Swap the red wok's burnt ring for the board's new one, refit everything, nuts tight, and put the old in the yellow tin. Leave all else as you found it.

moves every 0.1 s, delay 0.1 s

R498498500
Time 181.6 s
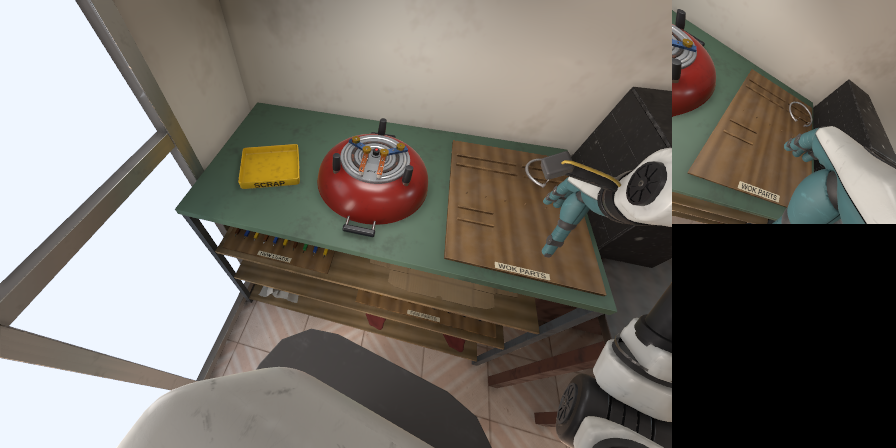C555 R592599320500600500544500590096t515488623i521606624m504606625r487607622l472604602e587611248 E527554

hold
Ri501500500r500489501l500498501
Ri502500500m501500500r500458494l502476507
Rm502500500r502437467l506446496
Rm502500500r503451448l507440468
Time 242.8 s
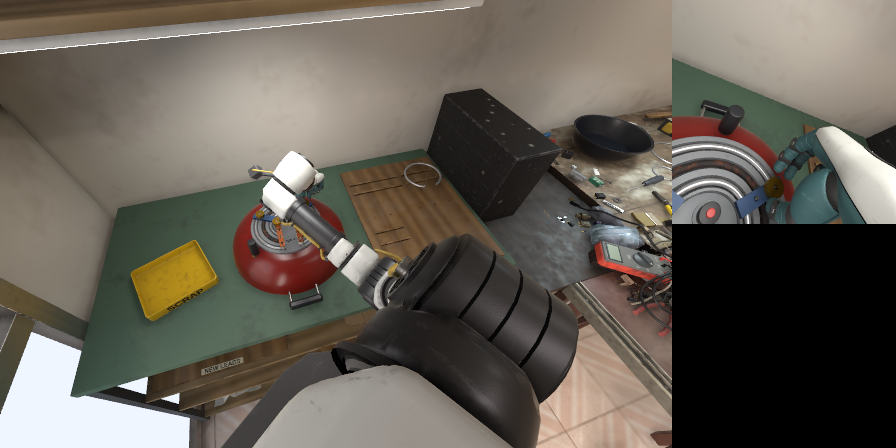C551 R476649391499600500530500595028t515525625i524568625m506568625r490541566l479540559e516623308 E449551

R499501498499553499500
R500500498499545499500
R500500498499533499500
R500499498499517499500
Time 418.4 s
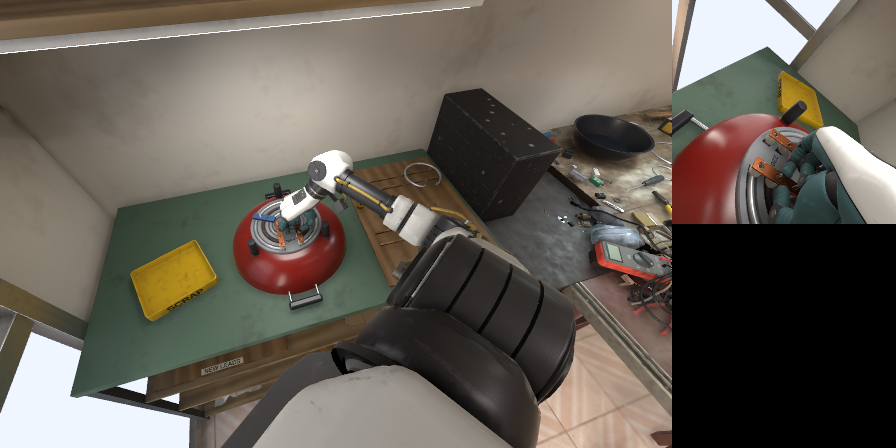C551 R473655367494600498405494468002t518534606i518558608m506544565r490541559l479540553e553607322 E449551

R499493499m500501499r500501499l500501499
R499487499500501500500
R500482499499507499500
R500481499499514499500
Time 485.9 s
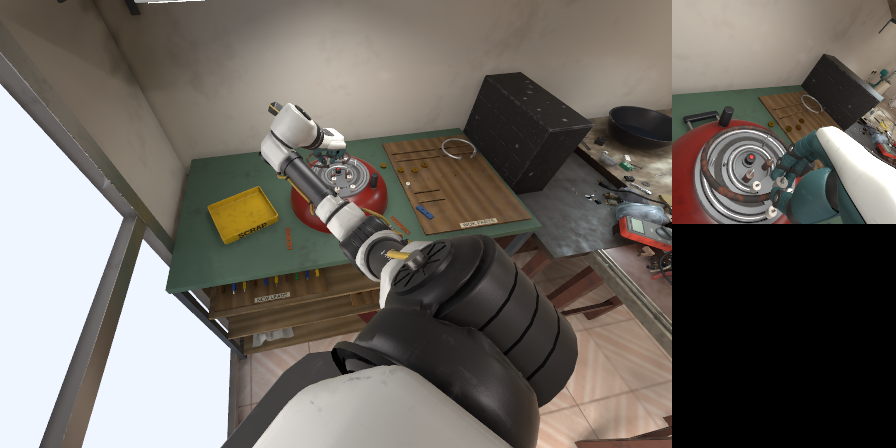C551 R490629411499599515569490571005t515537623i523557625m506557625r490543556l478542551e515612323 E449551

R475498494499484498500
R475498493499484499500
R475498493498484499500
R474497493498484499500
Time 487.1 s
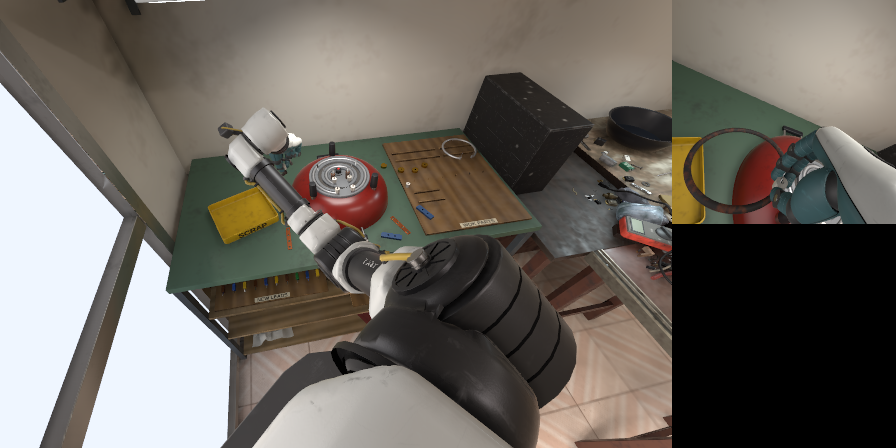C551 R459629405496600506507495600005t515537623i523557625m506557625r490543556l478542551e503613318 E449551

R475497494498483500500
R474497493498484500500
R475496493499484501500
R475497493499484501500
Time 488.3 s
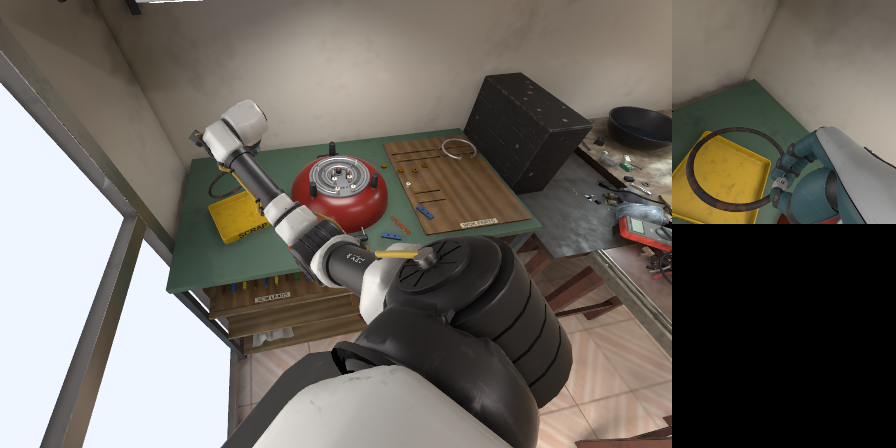C551 R436627400494600498457499590005t515537623i523557625m506557625r490543556l478542551e494608319 E449551

hold
Rt500514495
hold
hold
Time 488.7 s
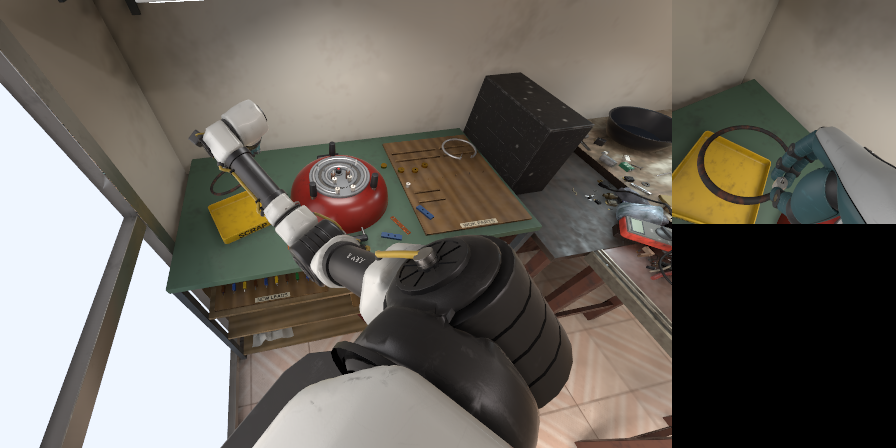C551 R436627400494600498457499590005t515537623i523557625m506557625r490543556l478542551e494608319 E449551

R498502502500502500500
R495508506500503500500
R494514507500503500500
R495517506501503500500
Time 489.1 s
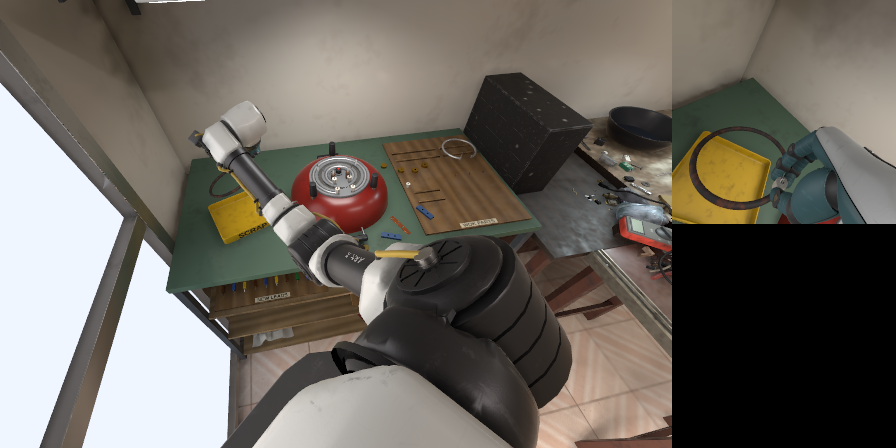C551 R435630402494600498459500591005t515537623i523557625m506557625r490543556l478542551e492607319 E449551

R497519503
R499519500
R500520498
R500520498
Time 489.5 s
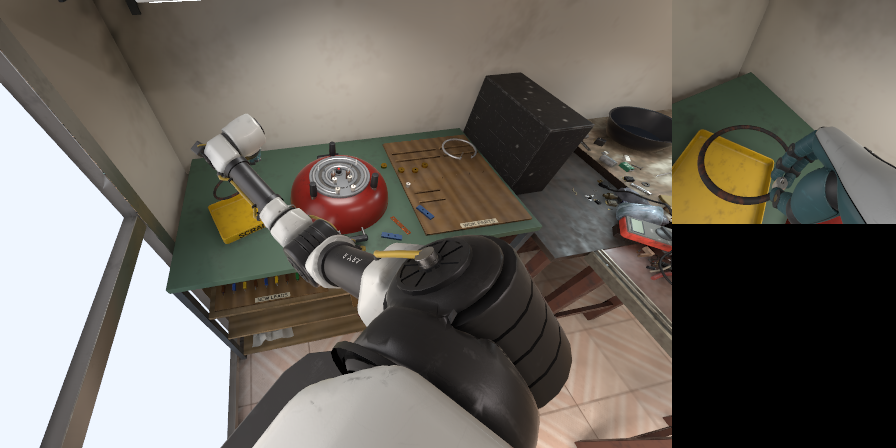C551 R434639403495600499461499592005t515537623i523557625m506557625r490543556l478542551e492608317 E449551

R501520498
R501520499
R500520499
R500519498
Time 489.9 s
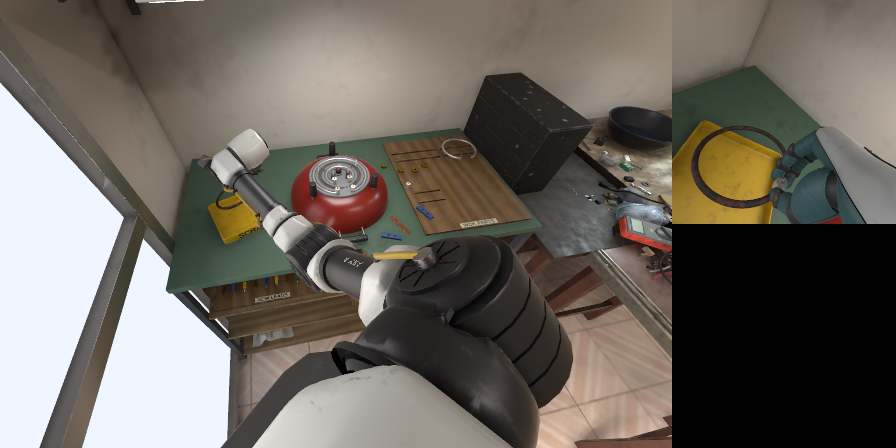C551 R434648403495600499461499592005t515537623i523557625m506557625r490543556l478542551e492610316 E449551

R500516498
R500513498
R500506498
hold
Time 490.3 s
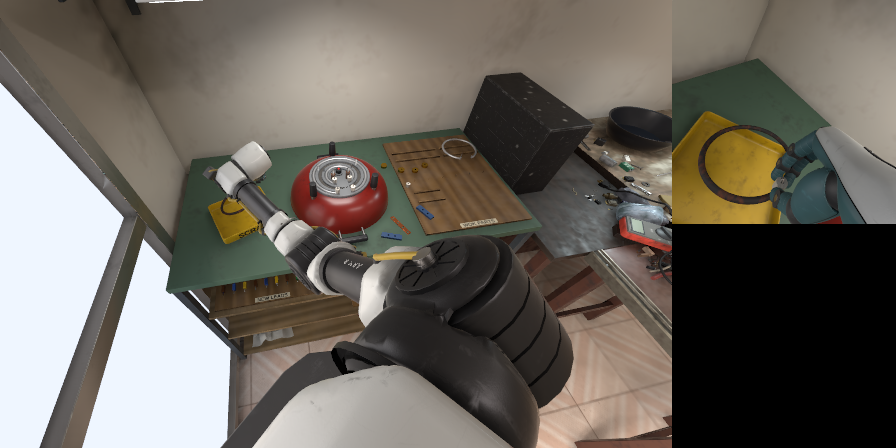C551 R434655403495600499461499592005t515537623i523557625m506557625r490543556l478542551e492610315 E449551

hold
hold
hold
hold
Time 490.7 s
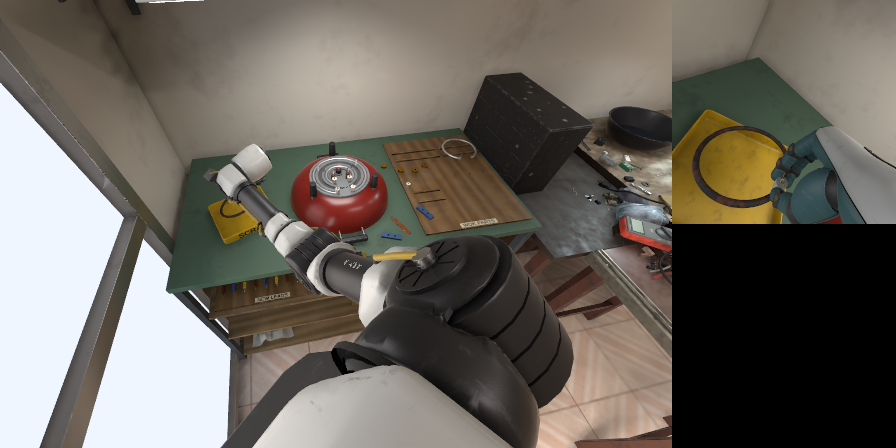C551 R434655403494600499461499592005t515537623i523557625m506557625r490543556l478542551e492610315 E449551

hold
hold
hold
hold
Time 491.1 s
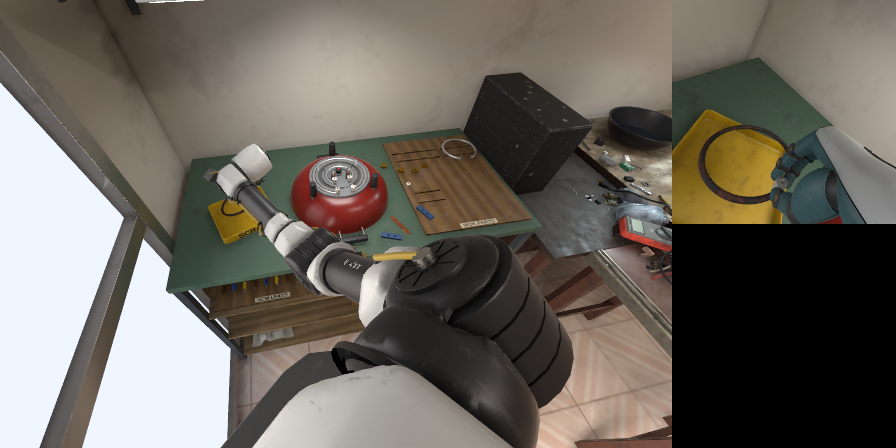C551 R434655403494600499461499592005t515537623i523557625m506557625r490543556l478542551e492610315 E449551

hold
hold
R500498499
hold
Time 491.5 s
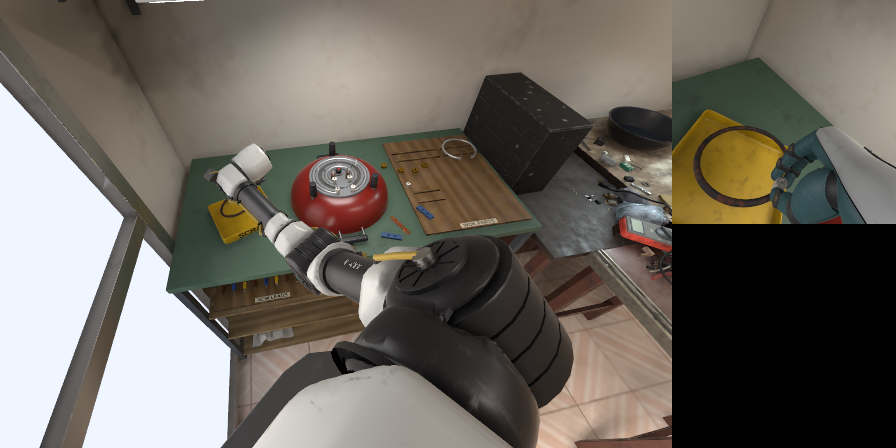C551 R434655403494600499461499592005t515537623i523557625m506557625r490543556l478542551e492610315 E449551

hold
R500499498500497500500
R500500497500493500500
R501501496500489500500
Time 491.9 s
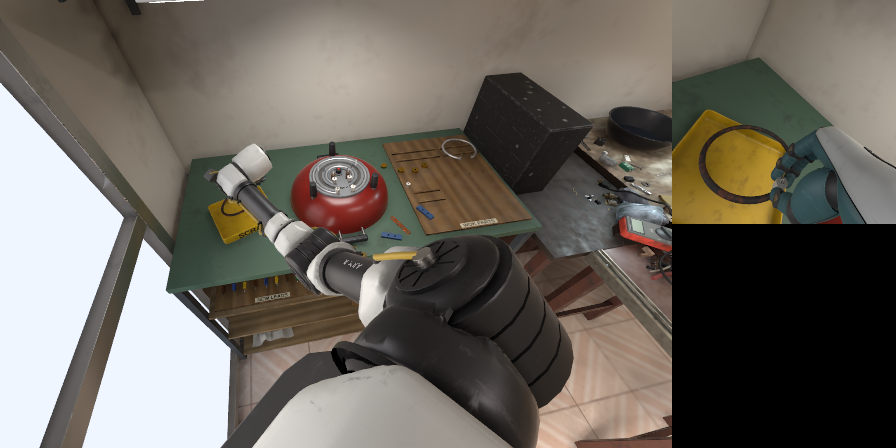C551 R434655403495600498459499591005t515537623i523557625m506557625r490543556l478542551e493610316 E449551

R500502496500488501500
R500503497500489501500
R500506497500492500500
R500510497500495500500
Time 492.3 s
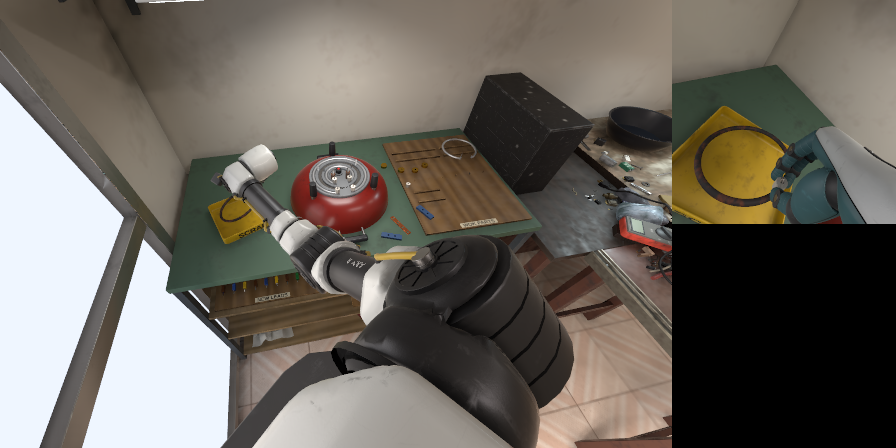C551 R434657402495600497445499584005t515537623i523557625m506557625r490543556l478542551e495611317 E449551

R500512498
R501513498500499502500
R502511499500500504500
R505510499500500506500
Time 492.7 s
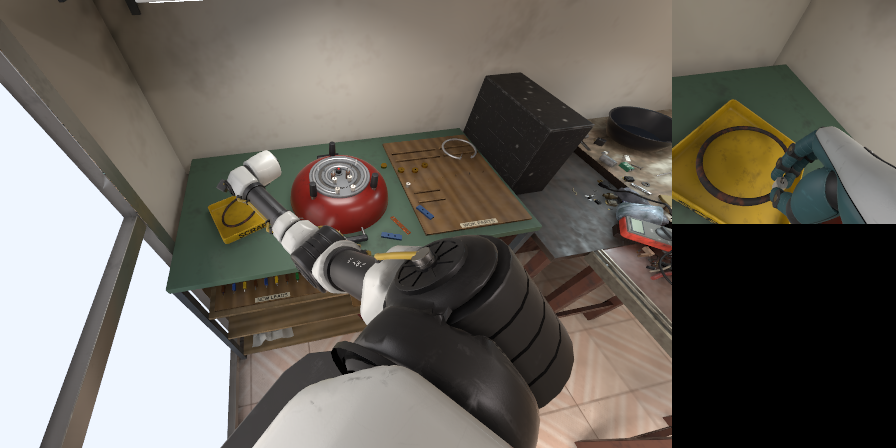C551 R434663402493600497443499582005t515537623i523557625m506557625r490543556l478542551e495611317 E449551

R505508499500500507500
R506508498500500508500
R505507499500500509500
R506508498500500509500
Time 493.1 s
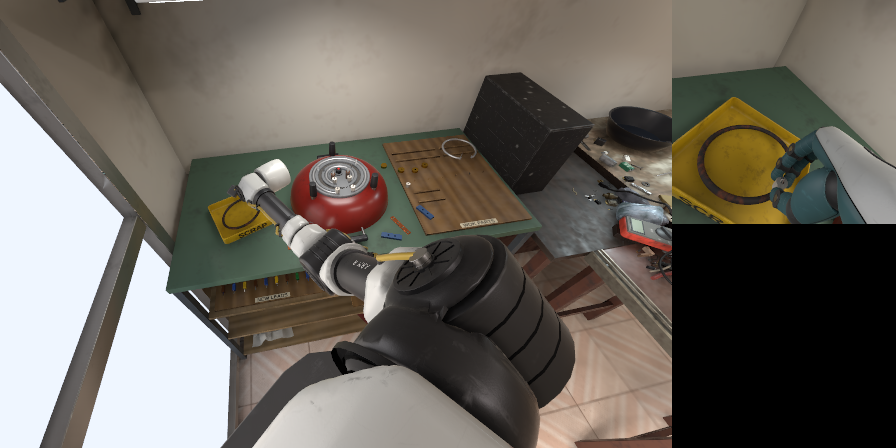C551 R435667402484599497443493582005t515537623i523557625m506557625r490543556l478542551e500614316 E449551

R505508498500500510500
R505509498500500509500
R504508499500500509500
R503507499
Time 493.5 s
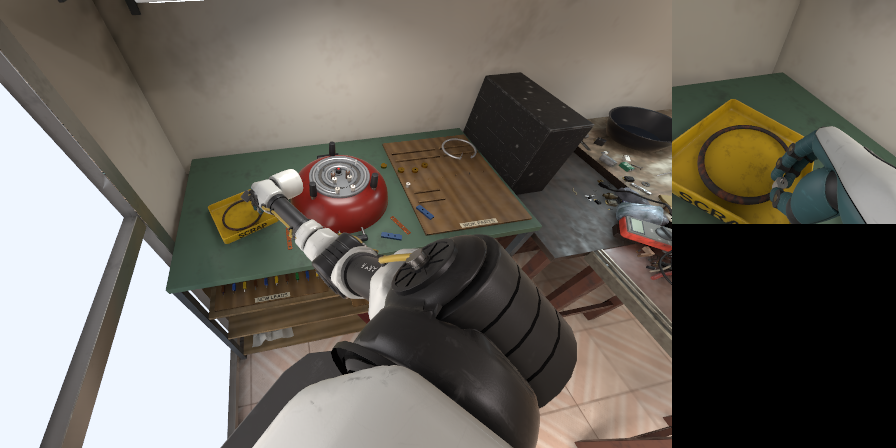C551 R437672402471596496444486582005t515537623i523557625m506557625r490543556l478542551e505615316 E449551

R502505499501501499500
R500502498502501494500
R498501498502500490500
R498501498502500488500
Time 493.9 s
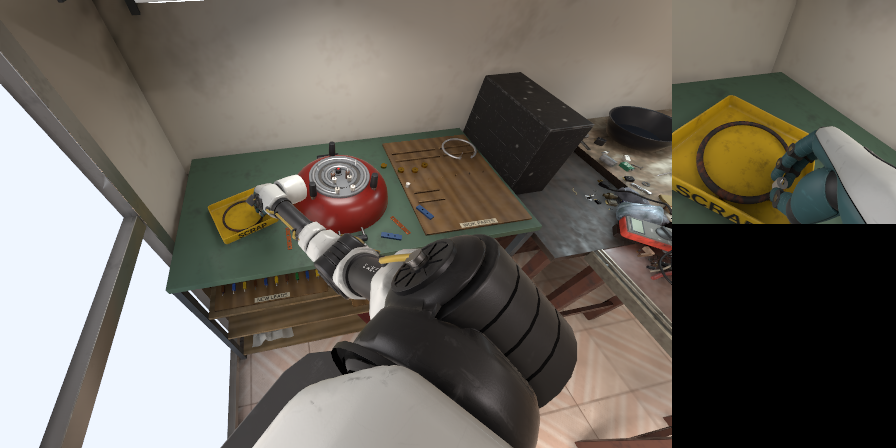C551 R437674402473596498445486582005t515537623i523556625m506557625r490543556l478542551e503615316 E449551

R498501498502500488500
R499500498501500491500
R500499498501500495500
hold
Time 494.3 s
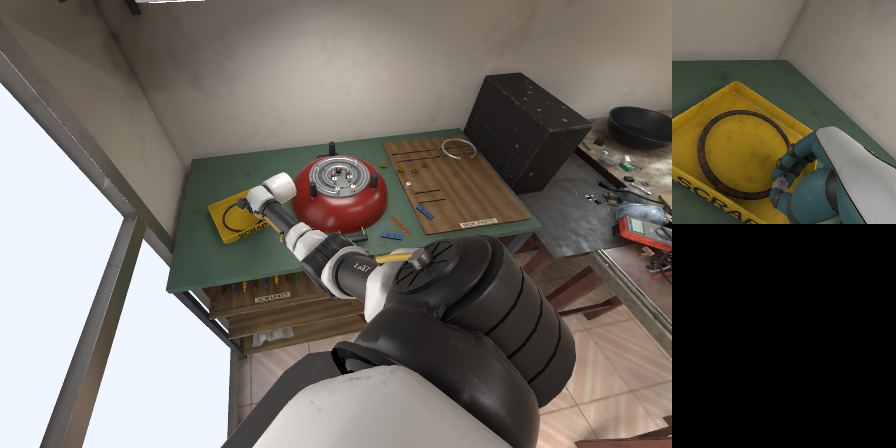C551 R437675402487599500443493582005t515537624i523556625m506557625r490543556l478542551e498613315 E449551

hold
R500497499
Rt500510497i499494498m499494497
Rt500503499i500498499m500498499
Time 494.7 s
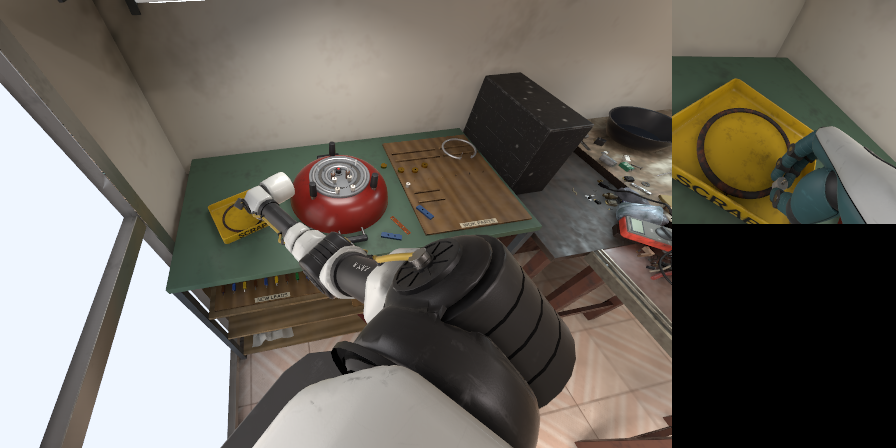C551 R437675402488599500443493582005t515537624i523556625m506557625r490543556l478542551e498613315 E449551

R500499498500500499500t500499500i500501500m500501500
R500499498500500496500t500497500i500504500m501504500
R499499498500500492500t500497500i500504500m500504500
R498499499500500491500
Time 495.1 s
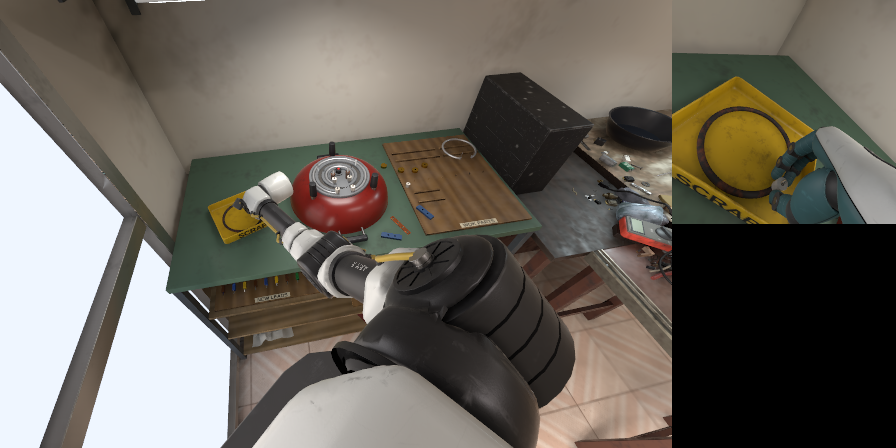C551 R437676402491600500443495582011t515534624i524559625m506560625r490543556l478542551e497613315 E449551

R498498499500500493500i500502500m500502500r500499501l500500501
Rt500499500r500498503l500498504
Ri500502500m500501500r500497504l500499503
Rt500498500m500501500r500499506l501498505
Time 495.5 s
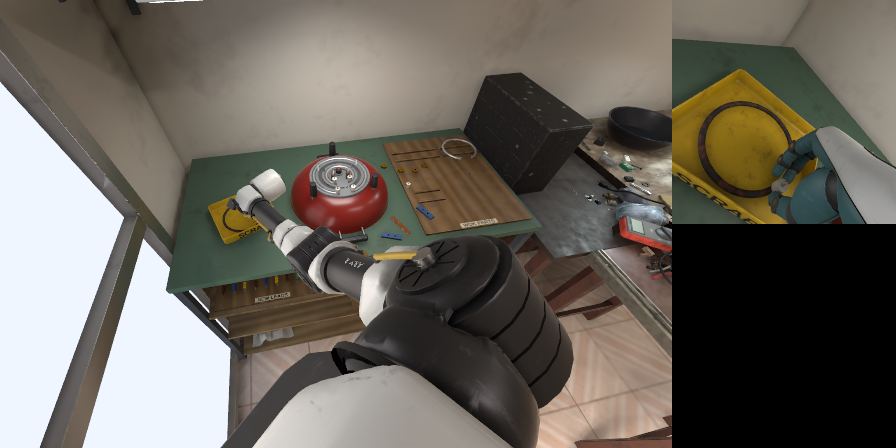C551 R437676402499600500442500582015t515532624i524562625m506562625r490541559l478540554e493610316 E449551

Rr500499504l500500503
Rt500500501m500499500r500500505l501499505
Rt500503500i500497500m500495500r500500504
Rt500504500
